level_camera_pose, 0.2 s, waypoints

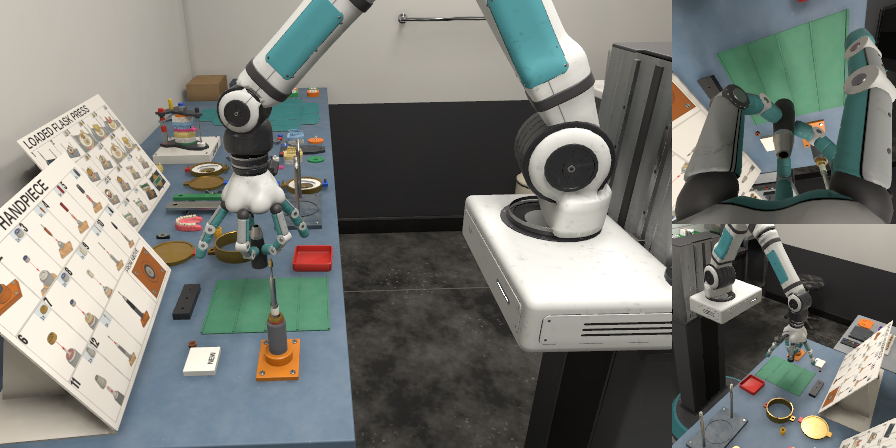R -142 443 804, 0 100 0, 38 0 -93, 19, tips 0 -18 132, 94 -30 143, 11 14 133, -10 14 132, -94 -31 143. Base. Camera 558, -1 44 90, 100 1 0
R465611451500600500538500407019t500500500i500500500m500500500r500500500l500500500 B500500500

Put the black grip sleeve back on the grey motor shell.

R467604443500600500551500414005t500508493i496501502m494492494r505493495l503501502
